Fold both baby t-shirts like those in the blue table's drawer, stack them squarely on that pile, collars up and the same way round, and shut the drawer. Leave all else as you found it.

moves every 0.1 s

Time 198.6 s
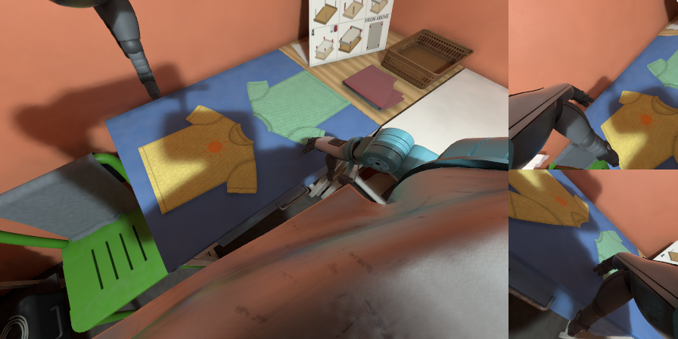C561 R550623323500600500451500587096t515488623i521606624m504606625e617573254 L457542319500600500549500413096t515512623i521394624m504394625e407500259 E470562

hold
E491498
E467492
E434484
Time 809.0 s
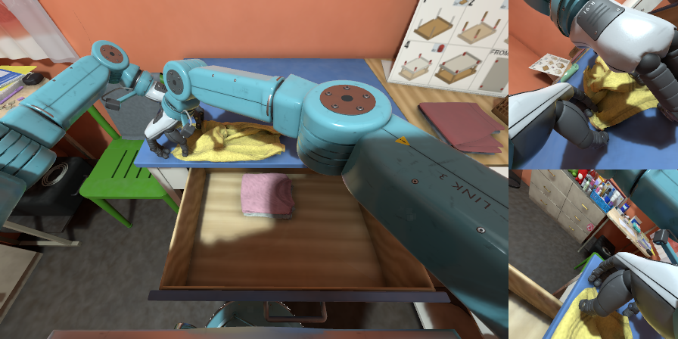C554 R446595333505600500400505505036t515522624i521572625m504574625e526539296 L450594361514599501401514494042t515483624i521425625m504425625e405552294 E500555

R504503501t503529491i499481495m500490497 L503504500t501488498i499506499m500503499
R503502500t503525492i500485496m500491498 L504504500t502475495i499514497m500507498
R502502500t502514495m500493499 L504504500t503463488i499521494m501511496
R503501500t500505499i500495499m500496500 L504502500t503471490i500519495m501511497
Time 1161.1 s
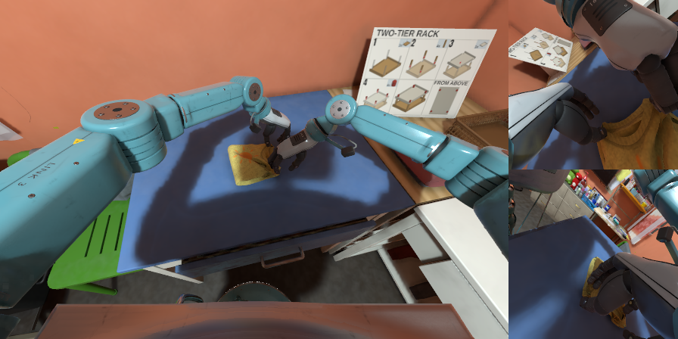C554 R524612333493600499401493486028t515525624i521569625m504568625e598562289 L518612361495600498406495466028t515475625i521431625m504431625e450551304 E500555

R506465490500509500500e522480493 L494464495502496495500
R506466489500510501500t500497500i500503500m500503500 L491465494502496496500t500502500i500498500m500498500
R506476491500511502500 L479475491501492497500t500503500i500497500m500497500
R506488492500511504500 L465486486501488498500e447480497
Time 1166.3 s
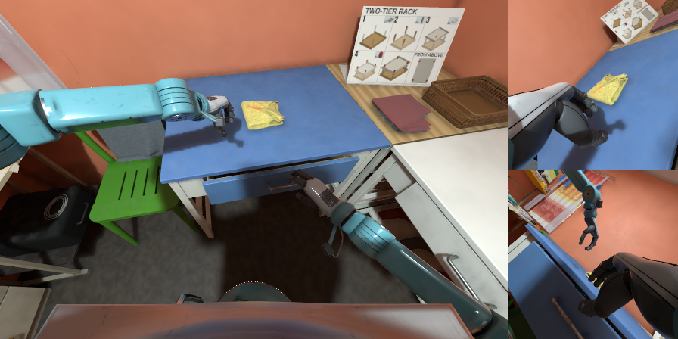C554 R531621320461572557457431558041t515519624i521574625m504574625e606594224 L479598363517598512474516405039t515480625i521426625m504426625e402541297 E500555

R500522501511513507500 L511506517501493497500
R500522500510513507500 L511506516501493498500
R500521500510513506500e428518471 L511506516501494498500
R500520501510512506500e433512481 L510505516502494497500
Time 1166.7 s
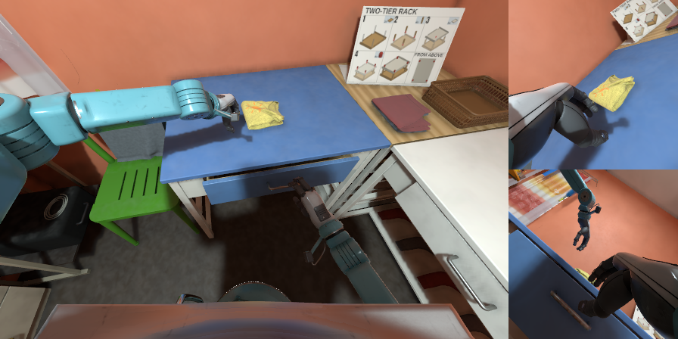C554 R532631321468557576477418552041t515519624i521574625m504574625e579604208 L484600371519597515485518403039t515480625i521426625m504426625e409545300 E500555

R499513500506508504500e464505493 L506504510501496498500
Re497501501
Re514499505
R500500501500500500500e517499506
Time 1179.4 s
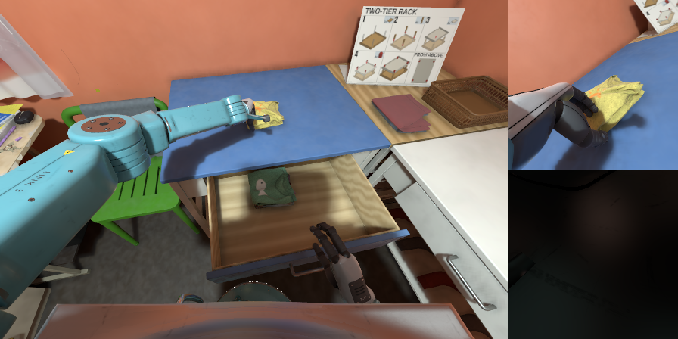C554 R536610282470549582485413546043t515518624i521576626m504575625e599577182 L499617390521595522503522402040t515481625i521426625m504426625e441557304 E500555

R483486543493493499500 L500508500
R483486544493493498500 L500509500
R482486543493493498500 L500509500
R484486540494493499500 L500508500
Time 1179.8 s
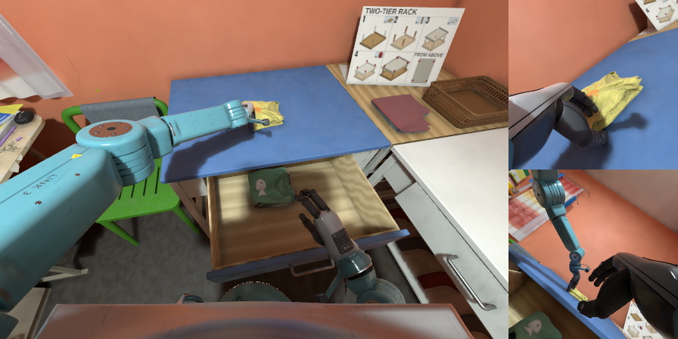C554 R528604299463557574478418552043t515518624i521576626m504575625e588590187 L499620390521595522503522402040t515481625i521426625m504425625e442559303 E500555

R490491526496496500500
R496497512 L500504500
hold
hold
Lt501501500
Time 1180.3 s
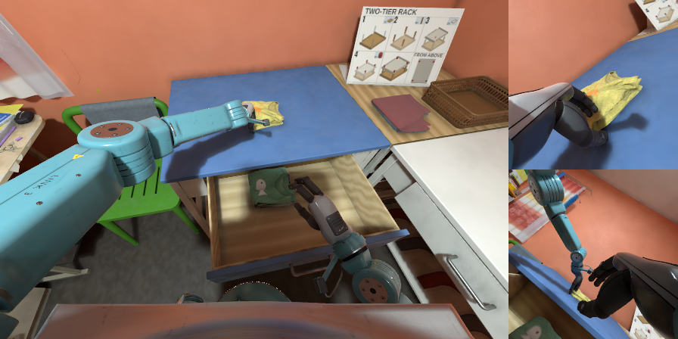C554 R526603303462559571476419554043t515518624i521576626m504575625e580596191 L499620390521595522503522402040t515481624i521426625m504425625e443559303 E500555

hold
hold
R500500502
hold
Lm500500501
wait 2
Lt502501501
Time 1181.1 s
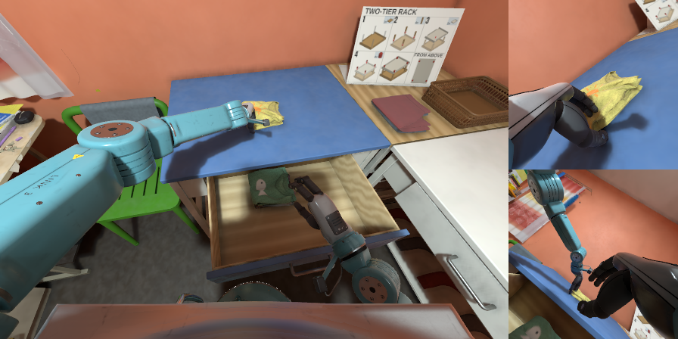C554 R526603304462559571476419554043t515518624i521576626m504575625e580596192 L499620390521595522503522402040t515481624i521426625m504425626e443559303 E500555

L500504501t501498500i500502500m500502499
L500504502t501494499i500505499m500504499
L500504504t501488498i500508499m500505499
L500504505t502480495i500512497m500507498
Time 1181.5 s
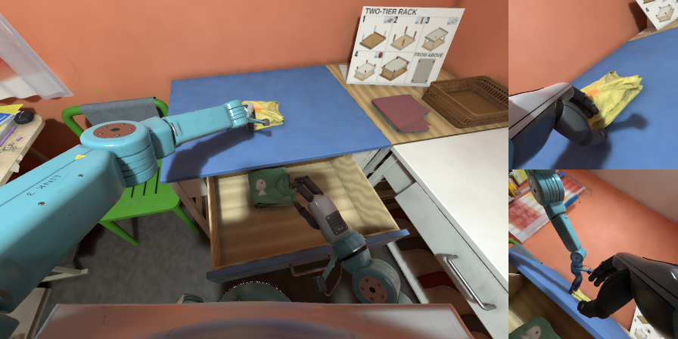C554 R526603304462559571476419554043t515518624i521576626m504575625e580596192 L499621391521595522503522402027t516473623i521432625m504429625e444559303 E500555

L500503504t502479495i500513497m500508498
R500500500 L500502503t501486496i500510497m500507498
L500501503t500495499i500505499m500505499
L500502503t499500501i500502500m500504500
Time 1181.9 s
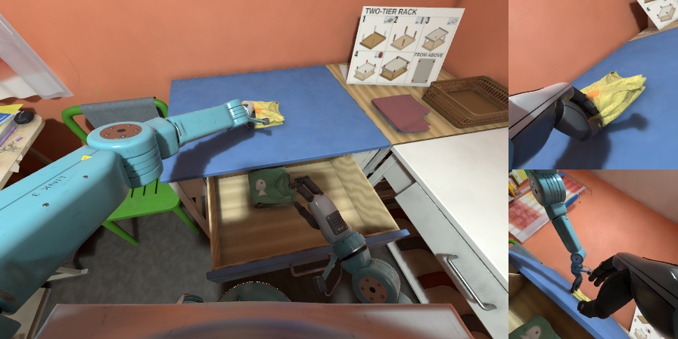C554 R526603304462559571476419554043t515518624i521576626m504575625e580596192 L499621392521595522503522402006t517459620i521440623m504436623e446559302 E500555

L500502503i500502500
L500502503t499500501
L500502503t499498500i500503500m500503500
L500503503i500502501
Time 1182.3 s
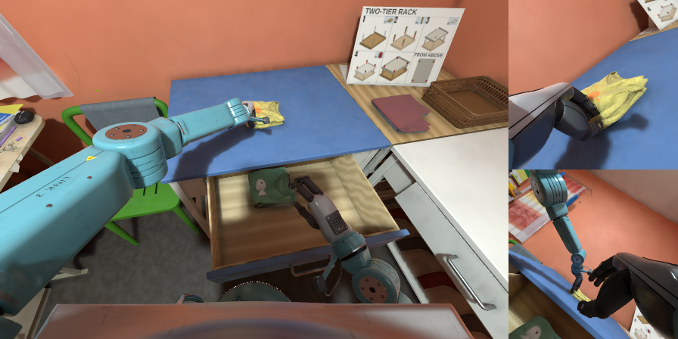C554 R526603304462559571476419554043t515518624i521576626m504575625e580596192 L499621393521595522503522403005t517461622i521443623m504439623e448560302 E500555

L500503503t500492497i499506499m500504500
L500503504
Lt500493498i500503499
Lt500496500i500502500m500501501
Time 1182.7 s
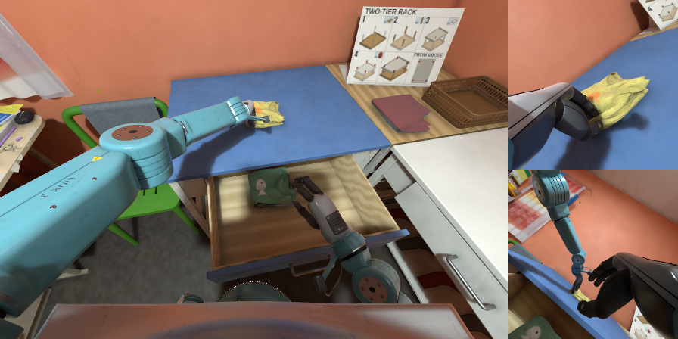C554 R526603304462559571476419554043t515518624i521576626m504575625e580596192 L499621394521595522503522403003t517461622i521444624m504442623e451560302 E500555

Lt499499500i500500501m500499501
Lt500490497i500506498m500503500
Lt502479491i499514494m500507498
Lt503474487i499517492m500509497
Lt503474487i499517492
Li500518492m501508497
L499504500t504474487
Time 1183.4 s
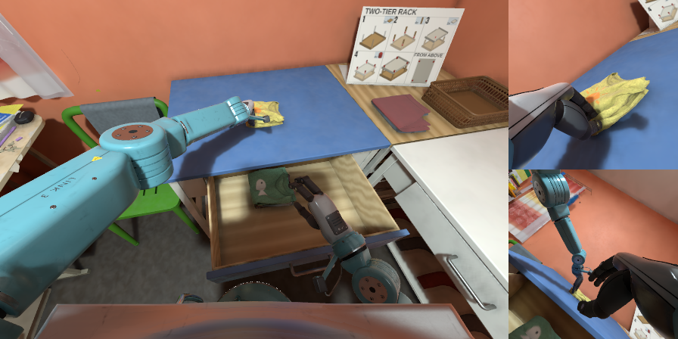C554 R526603304462559571476419554043t515518624i521576626m504575625e580596192 L499621395521595522503522403000t515460622i517444624m504445623e451559302 E500555

L499502500i503519492m501508497
L499498500t504473487
L499494500
L499491500i503519491m500509496
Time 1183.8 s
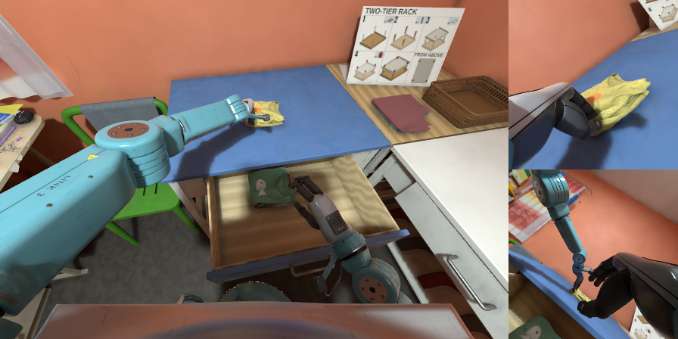C554 R526603304462559571476419554043t515518624i521576626m504575625e580596191 L499619394521595522503522402000t515459622i517444624m504445624e450559302 E500555

L499491500t505472486i503520491
hold
L501498500m501509496
Lt501472486i495520491
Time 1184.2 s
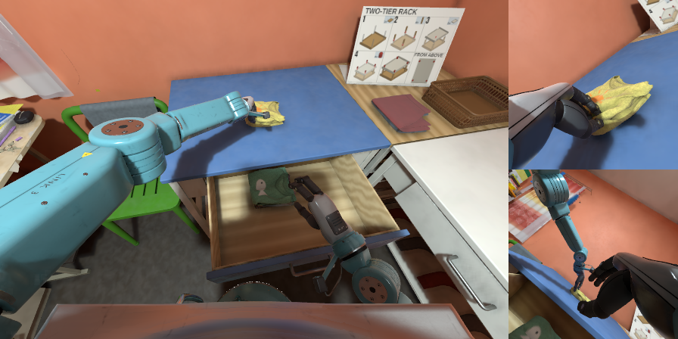C554 R526603304462559571476419554043t515518624i521576626m504575625e580596191 L499617394521595522503522402000t518459622i524445624m504447624e448558303 E500555

hold
Lt502471486
Lt502471485i497522490m501509496
R500500501499499499500
R499500505497496498500 L498501497
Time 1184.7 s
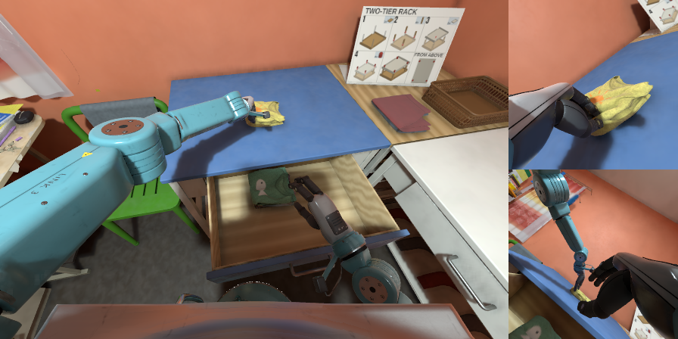C554 R526603304462559571476419554043t515518624i521576626m504575625e580596192 L499617394521595522503522402000t517459623i522444625m504447624e448558303 E500555

R499499510494492496500t500498501i500502500m500502500 L495501493t502470484
R497500512493491495500 L490501487
R495500512495491494500m500502500 L488501481m501509495e464498501
R493500512496491494500 L486501478e463498499
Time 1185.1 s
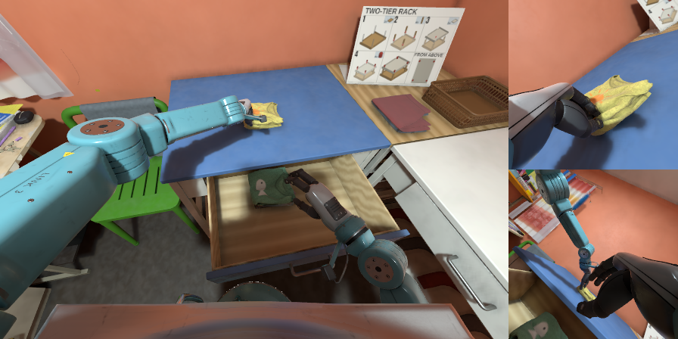C554 R525603308458567561464426557047t515516625i521577626m504577625e579601200 L496618389521595522503522403000t517459623i522445625m504447624e438558303 E500555

R493500512496491494500 L486500477500500500500e466499497
R493501512496492494500 L487500477501500500500e469501496
R493501512496492494500 L487500477
R493500512496491495500 L487501478
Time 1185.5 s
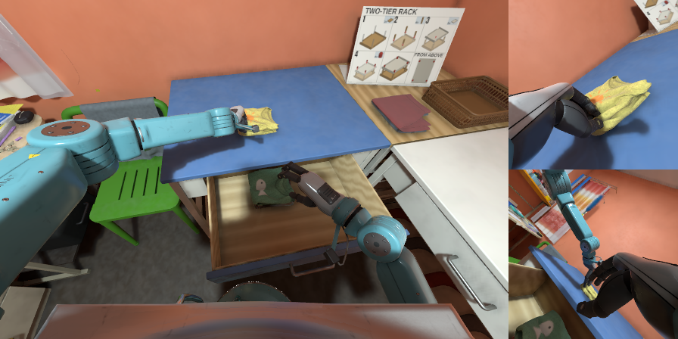C554 R522603313457574552451433555047t515516625i521578626m504578625e581605212 L490617380521595524503524403000t517459623i522445625m504447624e425558302 E500555

R493500512496491495500 L487500478
R493501512496491494500 L487500478
R493500511496492494500t500499500i500501500m500501500e502502533 L486500478500500500500
R492501511497493495500 L486501477
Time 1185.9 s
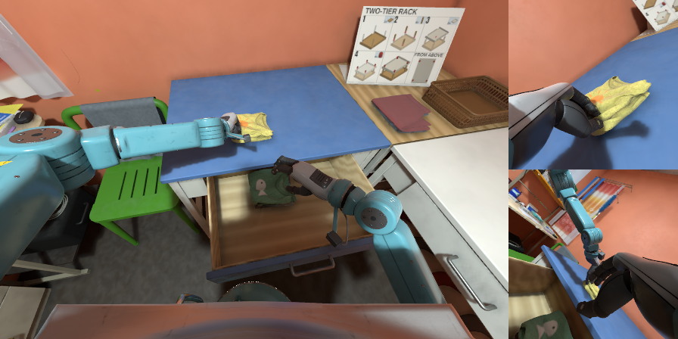C554 R520604317457579543441439553047t515516625i521578626m504578625e584606226 L485617372521595524503524403000t517459623i522445625m504447624e414559299 E500555

R491502510498494496500 L486501476500500500500e478499491
R491502510498494496500 L486501476501500500500e479499490
R491501510498494496500 L486500477
R491502510499494496500 L486501476
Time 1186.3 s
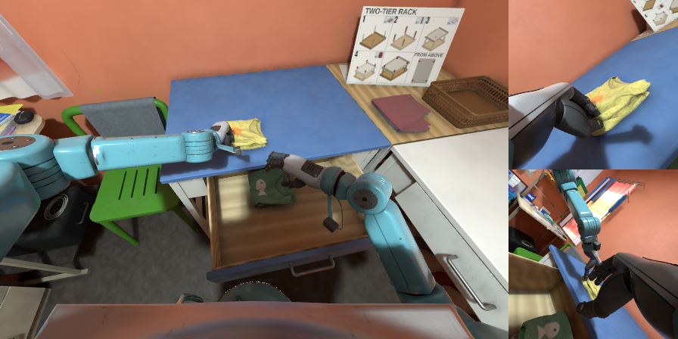C554 R516605321459584536431446548048t515515625i521578626m504579625e584606237 L479618361521594525503525403000t517459623i522444625m504447624e405559294 E500555

R491502509499494496500 L486501476500500500500
R490502509499495497500 L486501476501500500500
R490502509498495497500 L485500477
R490502510498495496500 L485501476e483499488
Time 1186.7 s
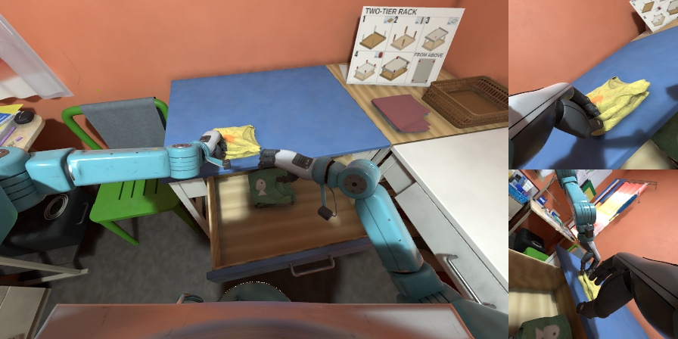C554 R512606325461586531425450544048t515515625i521578626m504579625e583605245 L473618351521594526503526404000t517459623i522444625m504447624e397560289 E500555

R491502510499495496500 L487500478501499500500e484498489
R494501506499496498500 L492500486
hold
R500500500500500500500
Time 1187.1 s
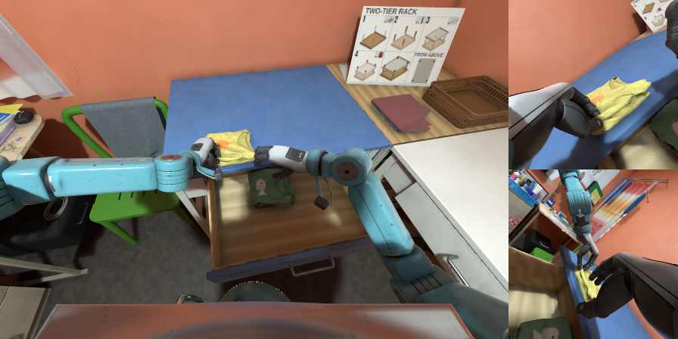C554 R509606327462588528421453540048t515515625i521578626m504579625e582604251 L469618345521594528504528404000t517459623i522444625m504447624e393560285 E500555

hold
hold
L500500500
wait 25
R499503499502499502500 L497500495
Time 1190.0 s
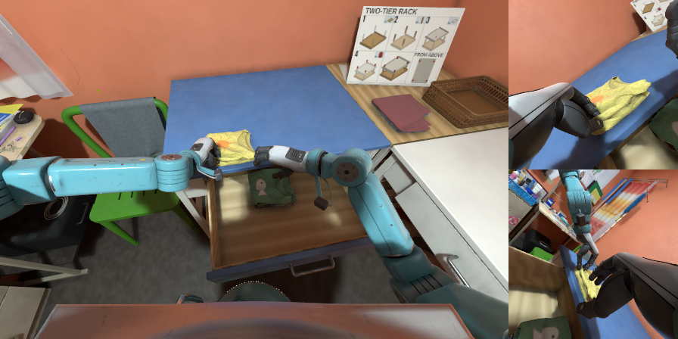C554 R509606327462588528421453540048t515515625i521578626m504579625e582604251 L469618345521594528504527404000t517459623i522444625m504447624e393560285 E500555

R498507498503498504500 L494501490
R497509497504498504500 L493501488
R497508498504498504500 L493501488501500500500
R497508498504498504500 L493501488
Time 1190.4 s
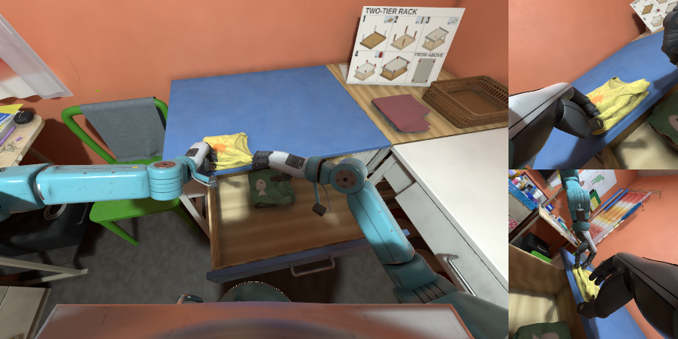C554 R508609327456584532423446535049t515515625i521578626m504579625e582605247 L466618340521594528504528404000t517459623i522444625m504447624e390560282 E500555

R497509498504498504500 L492501488
R494511498504499504500 L493500489
R491512500504499505500 L493501488
R489512500504499505500 L493501488
